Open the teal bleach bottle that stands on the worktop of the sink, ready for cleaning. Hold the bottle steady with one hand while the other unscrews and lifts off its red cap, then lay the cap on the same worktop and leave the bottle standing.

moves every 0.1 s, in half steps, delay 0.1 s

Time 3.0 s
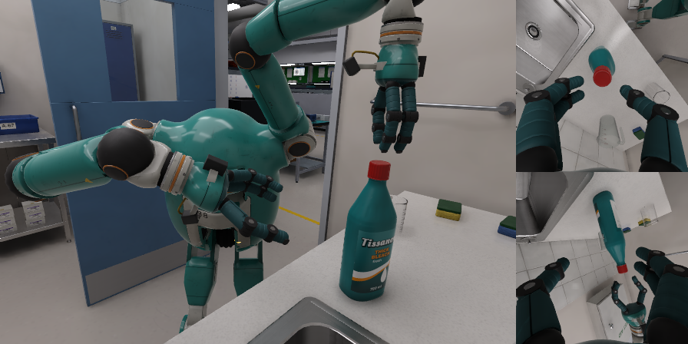C516 R510547355591539516492478597096t500443646i512556646m488556646e394542383 L555517372500600500512500599052t500535645i512466646m488466646e497477415

R547530502487474479500 L500500500500530500500
R557526514484476479500 L500500500500532500500
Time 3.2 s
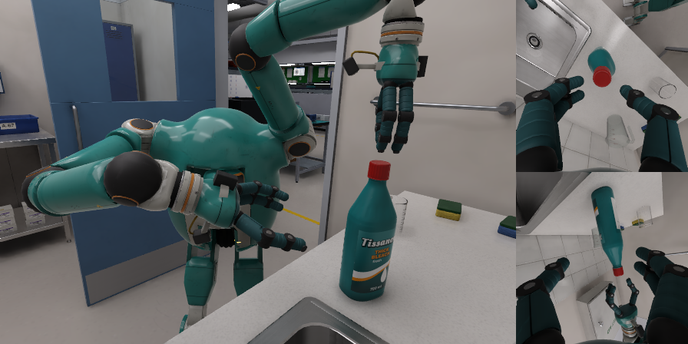C516 R515550355591533524481484597096t500443646i512556646m488556646e400549383 L555517372500600500523500597052t500535645i512466646m488466646e496478414

R559522523486478481500 L500500500500530500500
R554518522488480484500e559520504 L500500500500524500500e500502500
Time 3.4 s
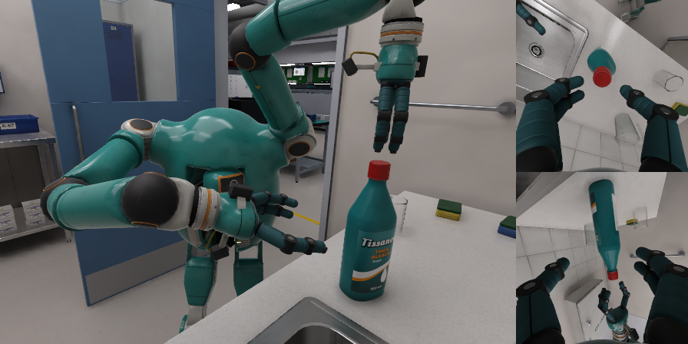C516 R521553357591527530471491595096t500443646i512556646m488556646e408554383 L555517372500600500535500594052t500535645i512466646m488466646e497478414

R543514516492484488500 L500500500500520500500e496510493
R530510511495490491500 L500500500500514500500
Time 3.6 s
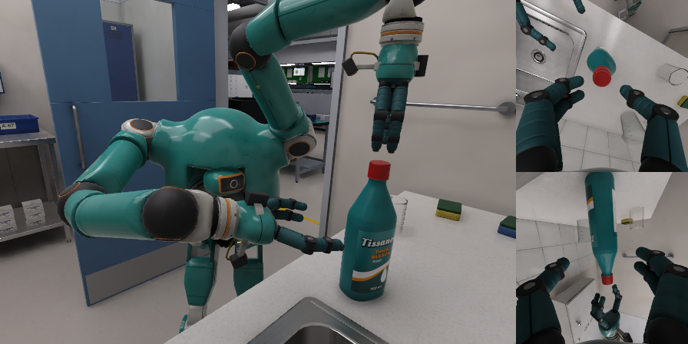C516 R527555360590523536464497593096t500443646i512556646m488556646e415557383 L555517372500600500543500590052t500535645i512466646m488466646e497477414

R518504508495494494500 L500500500500508500500e498506494
R507500505
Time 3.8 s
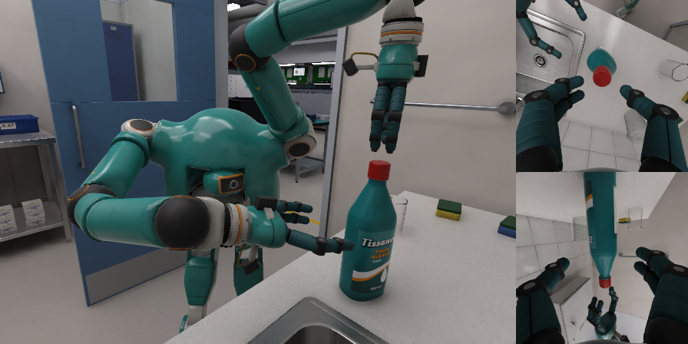C516 R530556361590521539460499592096t500443646i512556646m488556646e420558384 L555517372500600500547500588052t500535645i512466646m488466646e496478414

hold
hold
